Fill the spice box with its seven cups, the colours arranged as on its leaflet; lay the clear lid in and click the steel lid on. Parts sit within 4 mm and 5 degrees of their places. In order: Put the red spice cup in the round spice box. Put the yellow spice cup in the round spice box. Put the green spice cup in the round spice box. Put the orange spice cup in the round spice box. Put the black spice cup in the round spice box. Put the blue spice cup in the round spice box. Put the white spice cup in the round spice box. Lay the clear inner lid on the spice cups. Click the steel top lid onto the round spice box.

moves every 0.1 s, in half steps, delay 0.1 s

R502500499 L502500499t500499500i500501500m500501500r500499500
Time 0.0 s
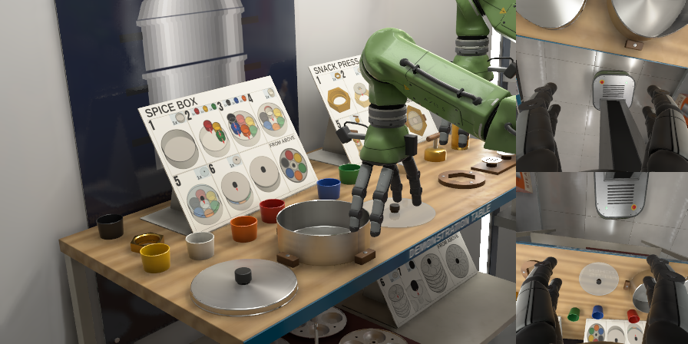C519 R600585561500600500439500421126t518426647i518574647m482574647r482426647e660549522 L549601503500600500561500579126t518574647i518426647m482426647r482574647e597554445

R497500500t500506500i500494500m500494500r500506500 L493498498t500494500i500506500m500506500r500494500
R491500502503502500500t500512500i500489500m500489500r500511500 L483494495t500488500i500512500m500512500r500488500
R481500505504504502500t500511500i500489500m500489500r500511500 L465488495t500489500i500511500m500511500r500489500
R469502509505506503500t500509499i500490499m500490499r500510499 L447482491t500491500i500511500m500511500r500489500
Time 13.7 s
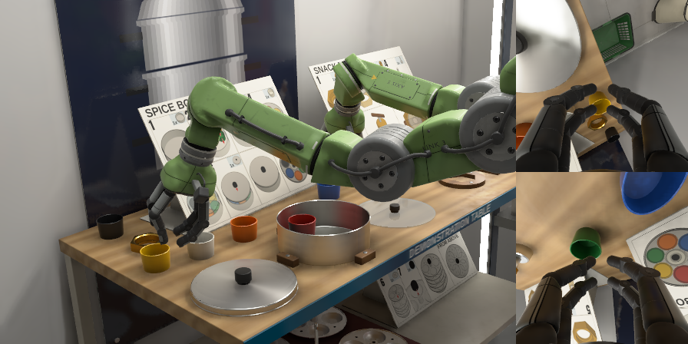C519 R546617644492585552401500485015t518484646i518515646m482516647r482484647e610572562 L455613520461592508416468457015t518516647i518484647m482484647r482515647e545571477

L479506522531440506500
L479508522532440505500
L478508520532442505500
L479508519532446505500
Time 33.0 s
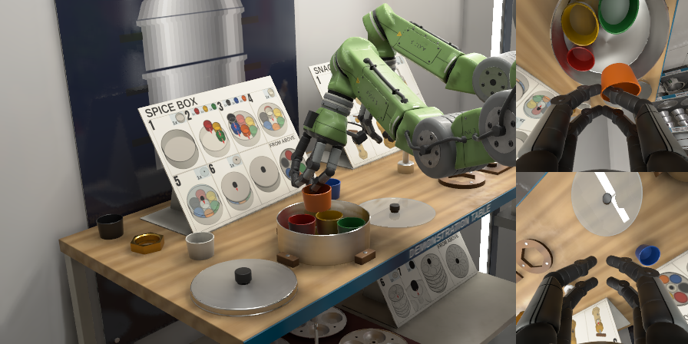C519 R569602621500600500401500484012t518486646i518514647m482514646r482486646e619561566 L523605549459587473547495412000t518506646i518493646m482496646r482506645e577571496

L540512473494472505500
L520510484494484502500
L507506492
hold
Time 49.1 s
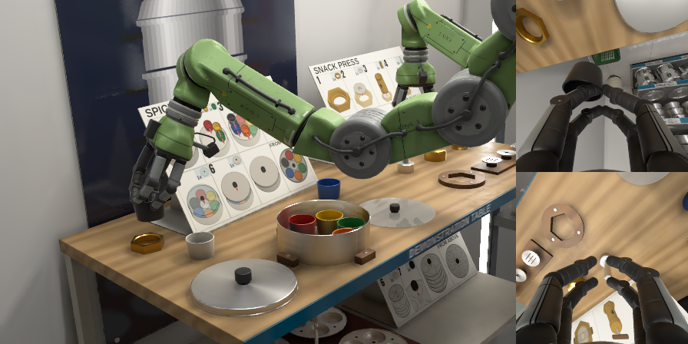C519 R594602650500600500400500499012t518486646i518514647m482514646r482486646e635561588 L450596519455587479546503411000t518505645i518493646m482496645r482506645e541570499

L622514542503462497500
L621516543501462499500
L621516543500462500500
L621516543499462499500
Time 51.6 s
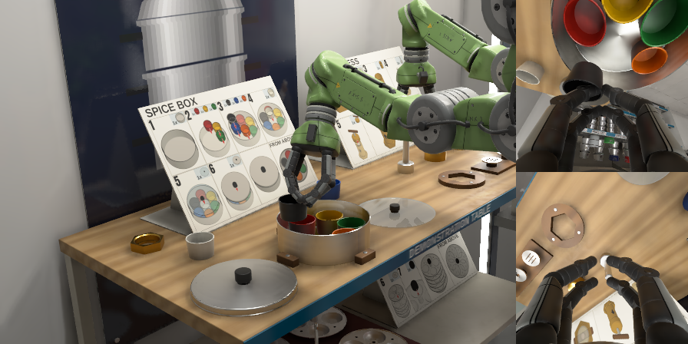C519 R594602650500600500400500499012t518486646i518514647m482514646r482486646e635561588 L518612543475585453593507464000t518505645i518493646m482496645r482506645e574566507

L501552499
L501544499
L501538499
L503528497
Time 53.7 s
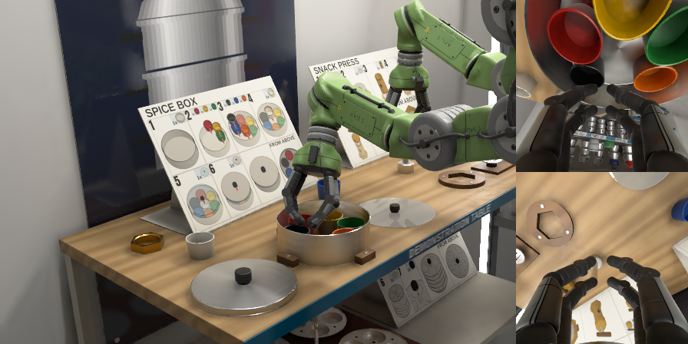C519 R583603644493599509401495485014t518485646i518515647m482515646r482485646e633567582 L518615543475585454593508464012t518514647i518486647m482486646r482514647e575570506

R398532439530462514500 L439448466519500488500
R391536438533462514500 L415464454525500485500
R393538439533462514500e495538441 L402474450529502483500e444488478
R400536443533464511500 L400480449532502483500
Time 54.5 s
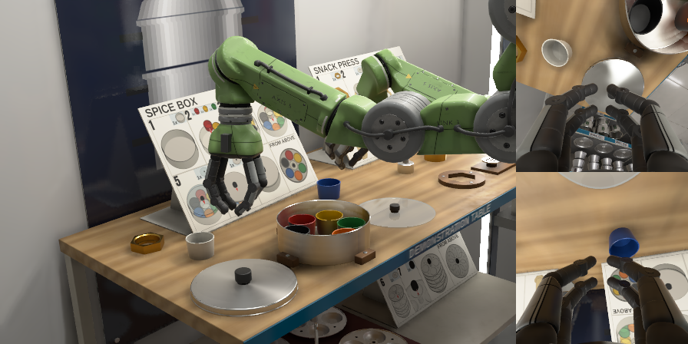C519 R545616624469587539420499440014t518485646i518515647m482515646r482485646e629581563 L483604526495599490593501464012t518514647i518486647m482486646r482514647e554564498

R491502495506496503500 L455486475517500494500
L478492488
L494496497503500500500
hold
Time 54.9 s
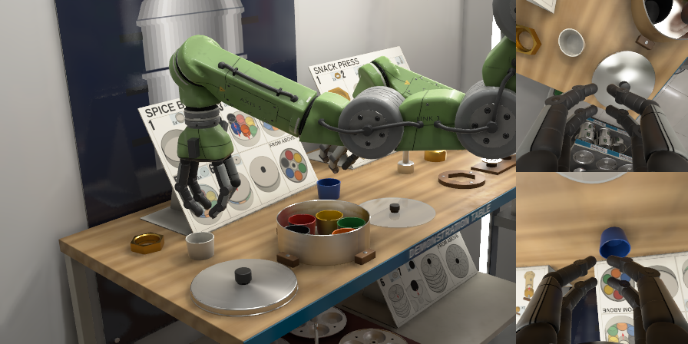C519 R542617622467585541422500438014t518485646i518515647m482515646r482485646e629582562 L474602521500600500593500464012t518514647i518486647m482486646r482514647e544560494

hold
hold
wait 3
R504500501 L504496501
R506500503
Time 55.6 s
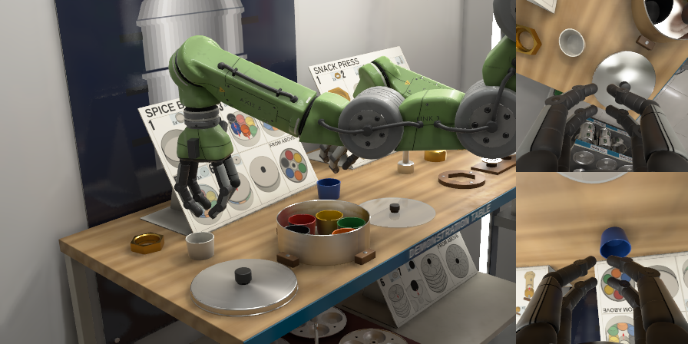C519 R542617622467585541422500438014t518485646i518515647m482515646r482485646e629582562 L474602521500600500593500464012t518514647i518486647m482486646r482514647e544560494

hold
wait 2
Lt500503501i500497501m500497502r500503501
Lt500517504i500483504m500483505r500518504
Lt500539505i500462504m500462505r500539505
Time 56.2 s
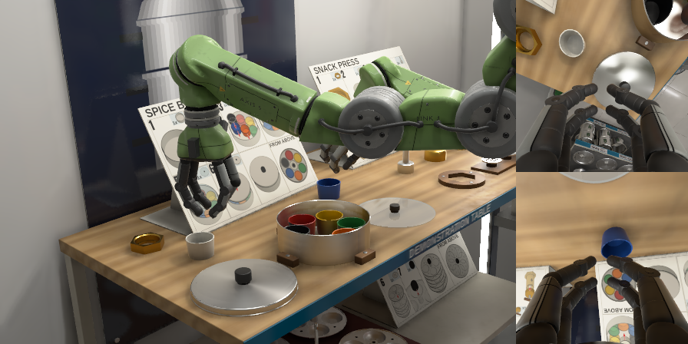C519 R542617623467585541422500438014t518485646i518515647m482515646r482485646e629583562 L474602522500600500593500464016t518516648i518484648m482484647r482516647e544560494

Lt500548501i500450500m500451500r500551500
Lt500538496i500457495m500457495r500542495
Lt500523494
Lt500512496
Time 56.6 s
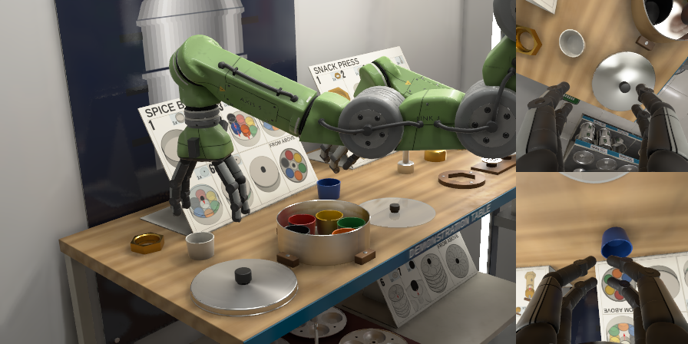C519 R542617623467585541422500438014t518485646i518515647m482515646r482485646e629583562 L474602522500600500593500464119t518567649i518432649m482433649r482568649e544560494

Lr500504499
hold
Lt500499500
hold
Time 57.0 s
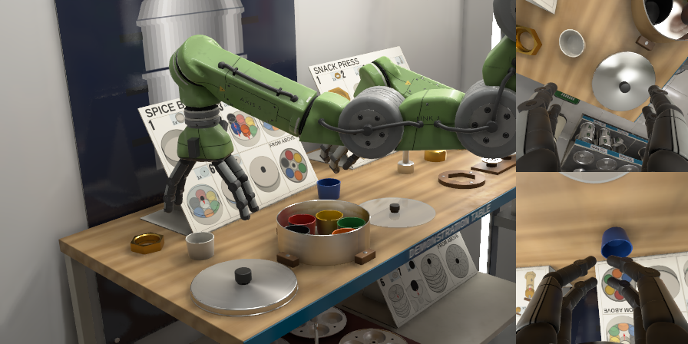C519 R542617623467585541422500438014t518485646i518515647m482515646r482485646e629583562 L474602522500600500593500464126t518576646i518426646m482426647r482574647e544560494

hold
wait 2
R493516510 Lt500496500i500504500m500504500r500496500
R485534519 Lt500490500i500510500m500510500r500490500
R488536516 Lt500488500i500512500m500512500r500489500
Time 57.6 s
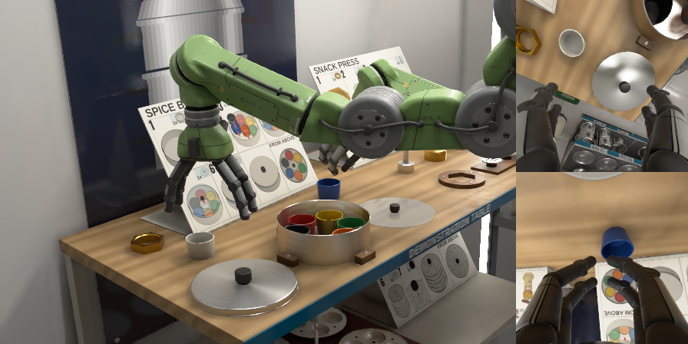C519 R540621625467585541422500438014t518485646i518515647m482515646r482485646e628582563 L475602521500600500593500464122t518569647i518431647m482431647r482569647e544560494

R496532507t500502500i500497500m500497500r500502500 Lt500490500i500512500m500511500r500489500
R501524501t500504500i500495500m500495500r500505500 Lt500493500i500512500m500511500r500490500
R503512500t500504500i500495500 Lt500495500i500505500m500504500r500491500
Rt500504500i500495500m500495500r500505500 Lt500495500i500505500m500504500r500497500
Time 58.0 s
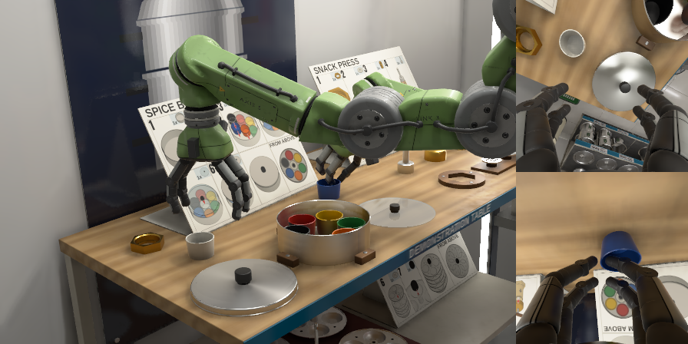C519 R540626626467585541422500438007t518488646i518511647m482511647r482488647e628583563 L474602522500600500593500464096t518558647i518445647m482444647r482556647e544560494

Rt500504500i500495500m500495500r500505500 Lt500496500i500501500m500501500r500501500
R503498500t500504500i500495500m500495500r500505500 Lt500501500i500508500m500508500r500494500
Rt500505500i500495500m500495500r500505500 Lt500502500i500501500m500502500r500499500
Rt500504498i500492496m500493497r500506497 Lt500501500i500501500r500501500
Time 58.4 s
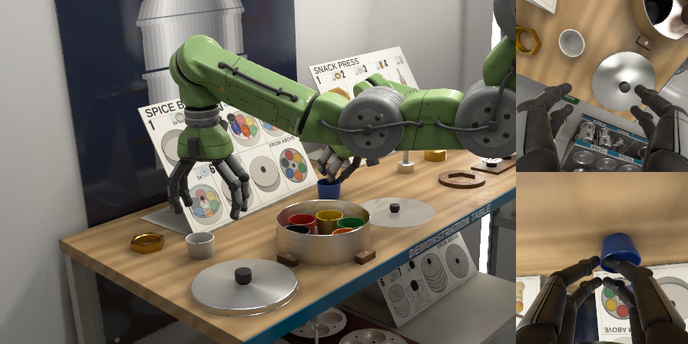C519 R540626626467585541422500438000t518492647i518508648m482507647r482493647e628583563 L474602522500600500593500464090t518556647i518450647m482449647r482552647e544560494

Rt500513493i500480488m500482489r500518489 Lt500494500i500505500m500505500r500496500
Rt500520488i500469480m500471481r500529481 Lt500497500i500499500m500499500r500499500
Rt500522487i500469479m500470480r500530480 Lt500496500i500502500m500503500r500497500
R503496500t500522487i500469480 Li500503500m500502500
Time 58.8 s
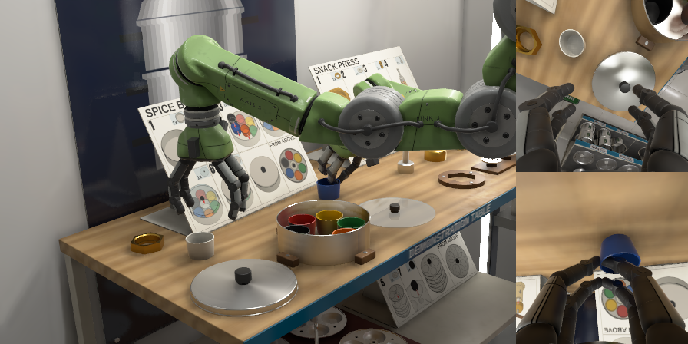C519 R540627626467585541422500438000t518493646i518506646m482505645r482495645e628583563 L474602522500600500593500464086t518552647i518451647m482450647r482551647e544560494

R503484500r500530481 Lt500492500i500509495m500509497r500493500
R501472496500498500500 L506496500t500489494i500512490m500512491r500490494
R496464472499492499500 Lt500489493i500506495m500507494r500489492
R491458442497486497500 Lt500493492i500503494m500504493r500495494
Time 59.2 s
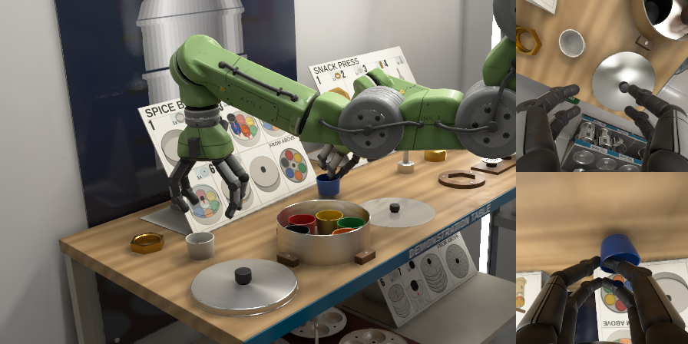C519 R539622623466585540423500436000t518493646i518506646m482505645r482495645e628582563 L475602522500600500593500464062t518540642i518463639m482462640r482540642e544560494

R485454419496480499500 Lt500496496i500500499m500499500r500498498
R480450403496476499500 Lt500497500i500505498m500505499r500496501
R479450396496476499500 Lt500501501i500500499m500501498r500498497
R479452396494474500500 Lt501500500i500501499m500501499r500499499
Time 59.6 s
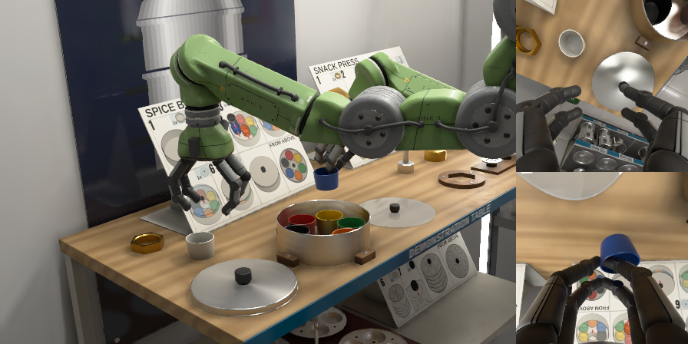C519 R535611603461586532435499424000t518493646i518506646m482505645r482495645e628581557 L475602521500600500593500464056t518537639i518465637m482465638r482536640e544560494

R479458396494474500500 Lt500498500i500505498m500504499r500496498
R479466393494472500500 L503498500t500499499i500499500m500499500r500501500
R477480392496472502500 Lt500498499i500503500m500504499r500497499
R477492389497472503500 Lt500501498i500497501m500498499r500502498
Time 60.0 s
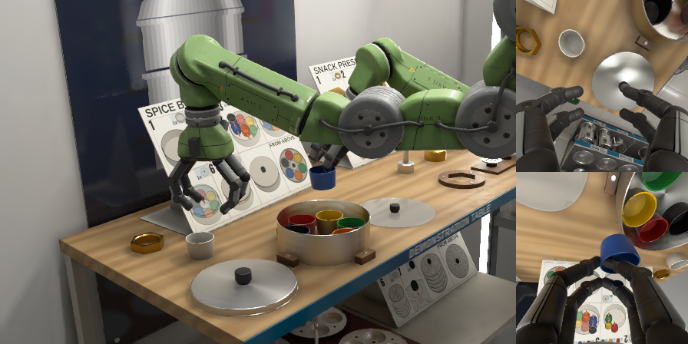C519 R529604580455587521452496413000t518493646i518506646m482505645r482495645e627580551 L475602522500600500593500464053t519535638i518466637m482466637r482535638e544560494

R477498386497472503500
R478500388497472503500 Li500497500m500497500
R479498396497472506500
R482500407497476506500
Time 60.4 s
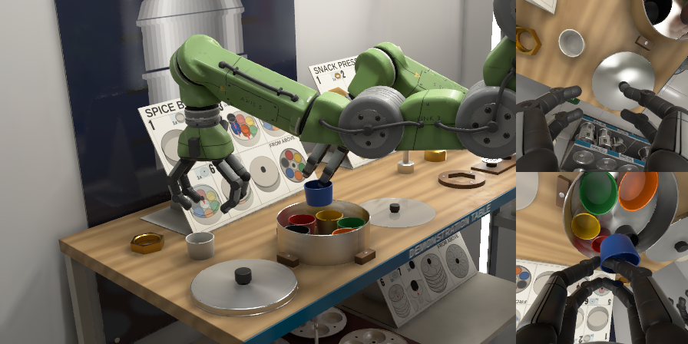C519 R524604556450586510471494405000t518493646i518506646m482505645r482495645e626581544 L475602521500600500593500464057t519536637i518464637m482464637r482536637e544560494

R489506430499482504500
R492510455499488504500
R498508479
R501504493
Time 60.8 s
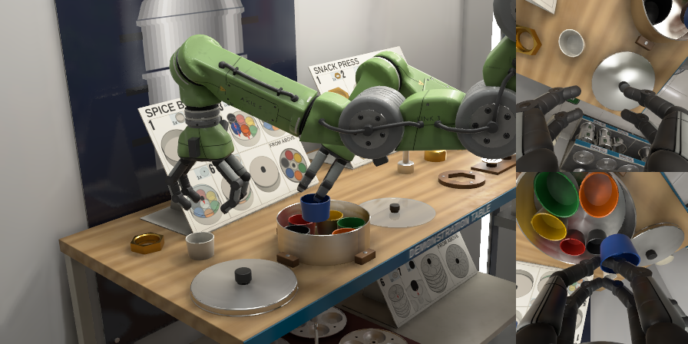C519 R521606545447585505480493402000t518493646i518506646m482505645r482495645e626582542 L475602521500600500593500464057t519536637i518464637m482464637r482537637e544560494

R503502500
hold
hold
hold
R504522498
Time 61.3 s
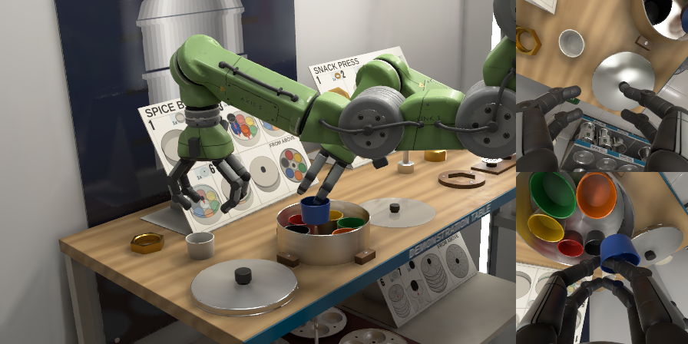C519 R521607544447585505480493402000t518493646i518506646m482505645r482495645e626582542 L475602522500600500593500464057t519536637i518464637m482464637r482537637e544560494

R506548497
R507556498
R506552500
R503546500
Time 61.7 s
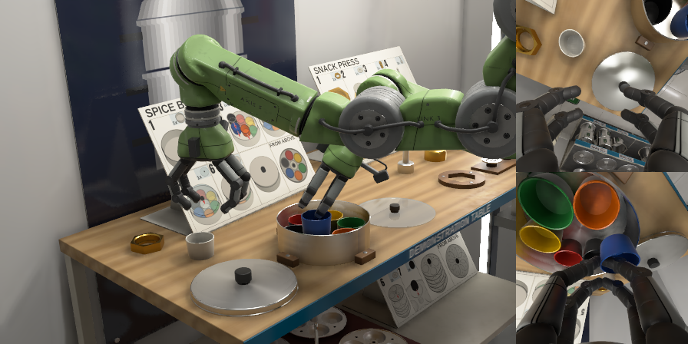C519 R521617544447585505480493402000t518493646i518506646m482505645r482495645e629585542 L475602521500600500593500464057t519536637i518464637m482464637r482537637e544560494

R503536500
R503526500501498501500
R503522500t500516491i500476486m500477486r500523486
R503512500500500500500t500506497i500491496m500492496r500508496
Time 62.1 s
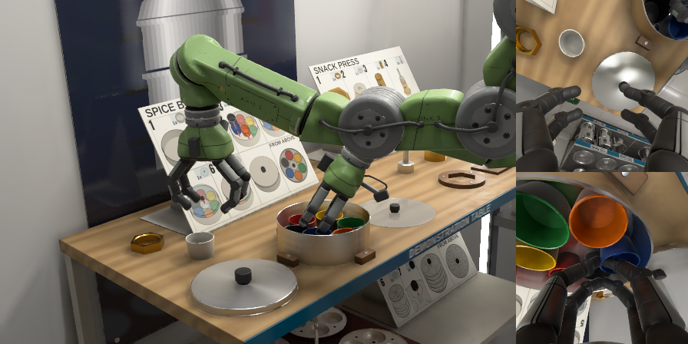C519 R521624544447584505481494402000t518493646i518506646m482505645r482495645e631587542 L475602521500600500593500464057t519536637i518464637m482464637r482537637e544560494

R503504500t500499500i500501500m500501500r500499500
Rt500499500i500501500m500501500r500499500
Rt500498500i500501500m500501500r500499500
Rt500498500i500502500m500502500r500499500
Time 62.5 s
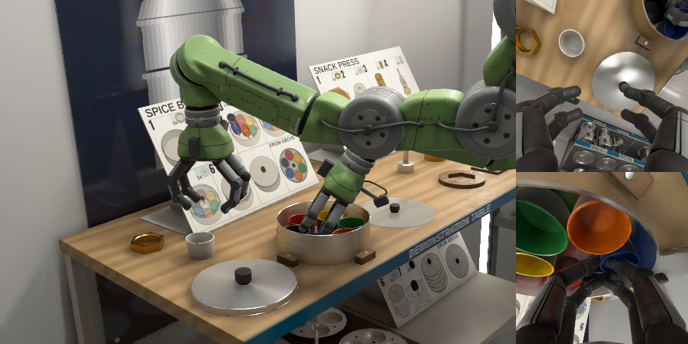C519 R521626544447585505480493402001t518491646i518508647m482507646r482493646e631587542 L475602521500600500593500464057t519536637i518464637m482464637r482537637e544560494

Rt500496500i500505500m500505500r500496500
Rt500496500i500506500m500506500r500495500
Ri500504500r500495500
Rr500496501
Ri500501500m500502501
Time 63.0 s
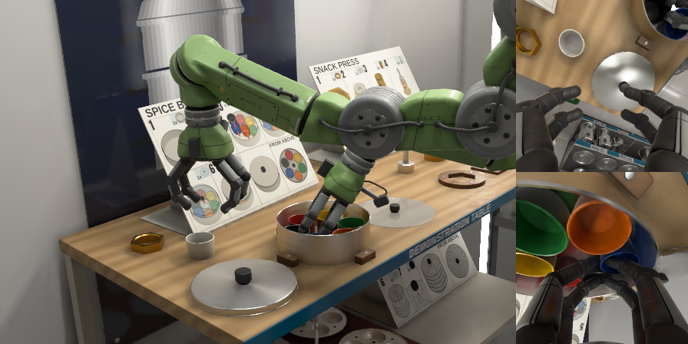C519 R521626544447585505480493402011t518486646i518514647m482513646r482487646e631587542 L475602521500600500593500464057t519536637i518464637m482464637r482537637e544560494

R503496500 L501498501
R503484500 L500504508
R503468500t500496501i500503500m500503500r500496500 L497510519
R503442500t500491501i500509500m500509500r500491500 L491518533
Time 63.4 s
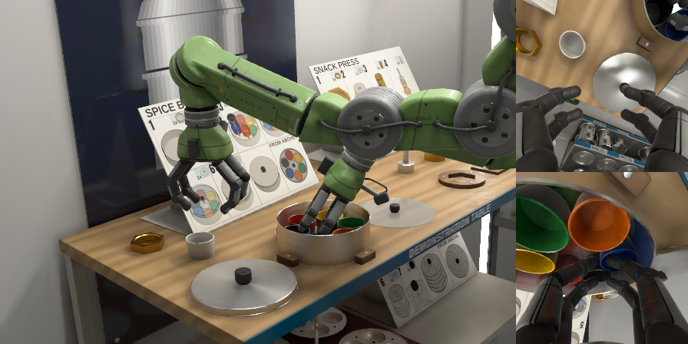C519 R521624544447585505480494402012t518486646i518514647m482514647r482486647e631587542 L474603523500600500593500464057t519536637i518464637m482464637r482537637e543560495

R507426504t500489500i500511500m500511500r500489500 L486528547
R530442530500500492500t500492500i500509500 L480536560
R556468560499500483500 L479540567
R574486576499500480500 L480540566
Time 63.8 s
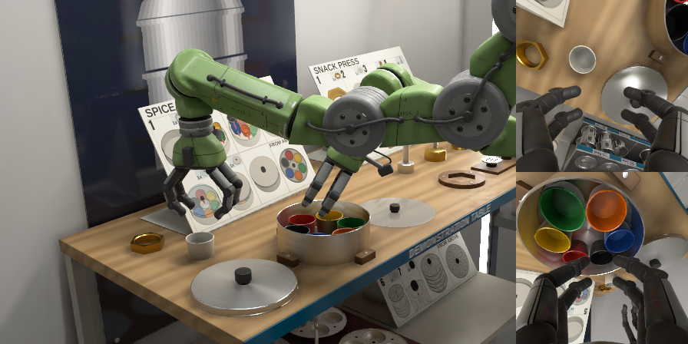C519 R526611548450586505480494402034t518475647i518525647m482525647r482475647e629584542 L470610534501600500593499464057t519536637i518463637m482464637r482537637e539561500

R581498583499500477500 L483534560
R584504586499500475500 L486526547
R584506586499498475500 L492518536
R583516584500498476500 L497510519
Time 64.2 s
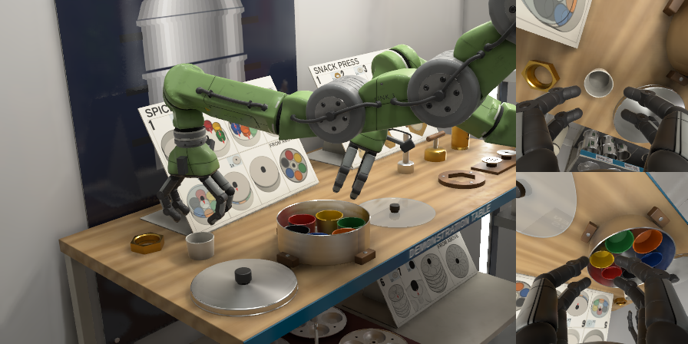C519 R545611569466594503480497402036t518474647i518526647m482526647r482474647e635583549 L465618547501600499593499464057t519536637i518463637m482464637r482537637e533557509

R581526580499500477500 L499504507
R574536573499500477500
R566542567499500480500
R552536553501500484500
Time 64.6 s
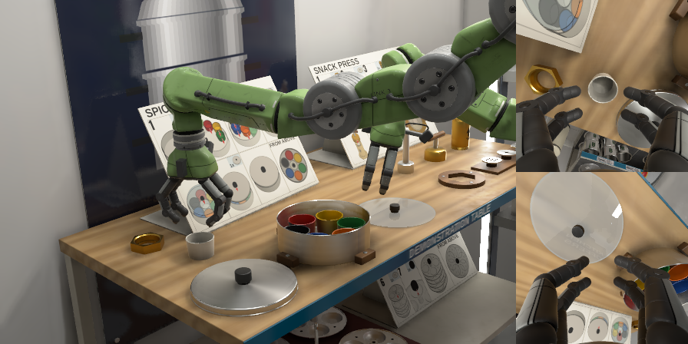C519 R561619585481598502480498402036t518474647i518526647m482526647r482474647e640583554 L465619548500600500593500464057t519536637i518463637m482464637r482537637e532557509

R538526538502500489500
R523514519501500493500
R512506508
hold
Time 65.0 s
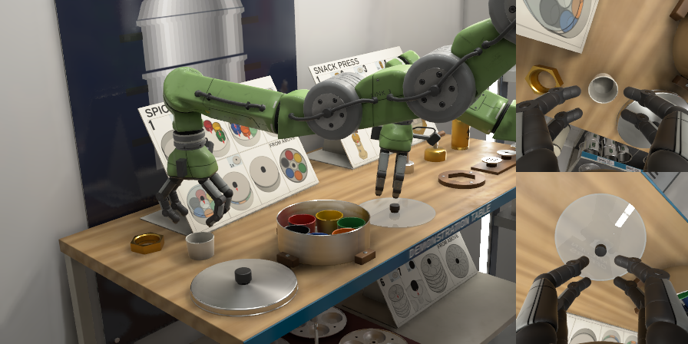C519 R566623590486599503480500402036t518474647i518526647m482526647r482474647e641583555 L465619548500600500593500464057t519536637i518463637m482464637r482537637e532557509

hold
hold
L506522497
L508546497
L507548498
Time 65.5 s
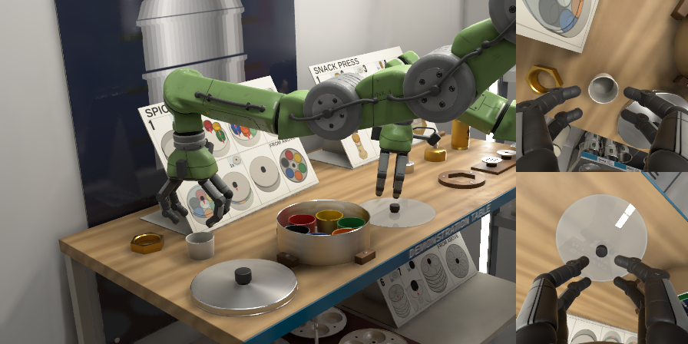C519 R566623590486599503480500402036t518474647i518526647m482526647r482474647e641583555 L465622547500600500593500464057t519536637i518463637m482464637r482537637e533559509

L503534500
L504522498
L504512498
hold
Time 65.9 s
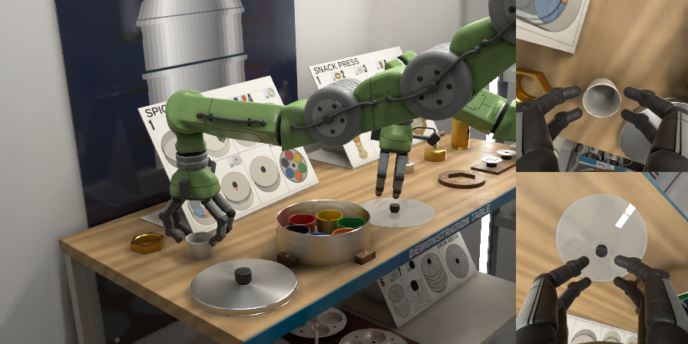C519 R566623590486599503480500402036t518474647i518526647m482526647r482474647e641583555 L466630547500600500593500464057t519536637i518463637m482464637r482537637e533560509

hold
Lt500498497i500503496m500503496r500497496
Lt500495494i500505494m500505494r500495494
Li500505495r500495495
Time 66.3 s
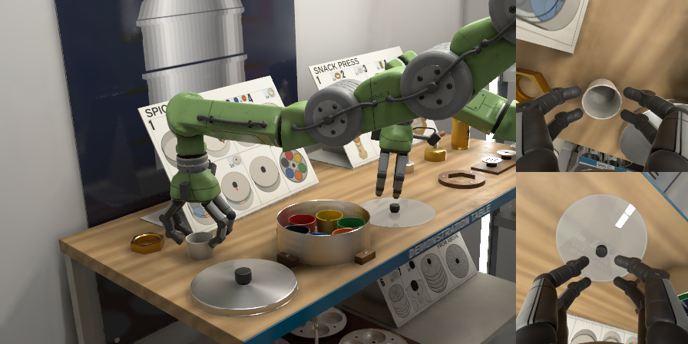C519 R566623590486599503480500402036t518474647i518526647m482526647r482474647e641583555 L465630547500600500593500464053t519535635i518466634m482466635r482535634e533560509

Li500504498m500504498r500495498
L504498498t500499499i500504499m500504499r500496499
Lt500499500i500505500m500505500r500495500
Lt500498500i500505500m500505500r500495500
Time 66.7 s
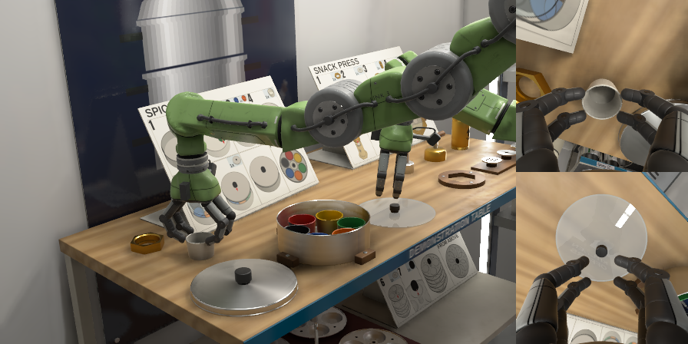C519 R566623590486599503480500402036t518474647i518526647m482526647r482474647e641583555 L465630547500600500593500464044t519531631i518471631m482472631r482528631e533560509

Lt500497500i500500499m500505500r500499500
Li500500499m500500499r500500499
Lt500498499i500502499m500502499r500497499
Lt500496499i500506499m500506498r500494498
Lt500495498i500508498m500507497r500493498
hold
Lt500496498i500506498r500494498
Li500505499m500505499r500495499
Lm500505498
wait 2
L504486498
